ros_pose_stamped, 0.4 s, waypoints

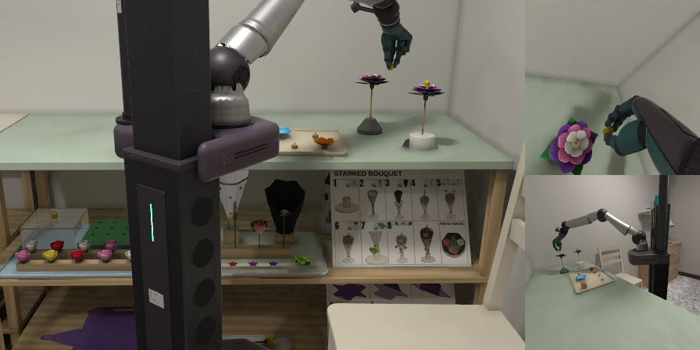R 809 -19 999, 0 0 -100, 100 1 0, 8, tips 15 36 124, 24 58 125, 6 58 125, -10 43 56, -22 41 51. Base. Camera -875 -860 1243, 74 59 -31, 63 -78 1
pose: {position: {x: 0.8092, y: -0.0188, z: 0.9994}, orientation: {x: -0.703, y: -0.712, z: 0.001, w: 0.000}}
gripper: {position: 0.0075}
thumb: {thumb_x: 0.0150, thumb_y: 0.0357, thumb_z: 0.1237}
index: {index_x: 0.0237, index_y: 0.0585, index_z: 0.1252}
middle: {middle_x: 0.0061, middle_y: 0.0580, middle_z: 0.1251}
ring: {ring_x: -0.0098, ring_y: 0.0432, ring_z: 0.0558}
little: {little_x: -0.0218, little_y: 0.0415, little_z: 0.0512}
base: {forward: 0.0000, left: 0.0000, turn_left: 0.000}

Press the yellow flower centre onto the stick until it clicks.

pose: {position: {x: 0.8034, y: -0.0120, z: 0.9978}, orientation: {x: -0.703, y: -0.711, z: -0.001, w: -0.001}}
gripper: {position: 0.0000}
thumb: {thumb_x: 0.0160, thumb_y: 0.0505, thumb_z: 0.1187}
index: {index_x: 0.0223, index_y: 0.0511, index_z: 0.1227}
middle: {middle_x: 0.0057, middle_y: 0.0503, middle_z: 0.1218}
ring: {ring_x: -0.0099, ring_y: 0.0433, ring_z: 0.0555}
little: {little_x: -0.0214, little_y: 0.0415, little_z: 0.0513}
base: {forward: 0.0002, left: 0.0000, turn_left: 0.000}
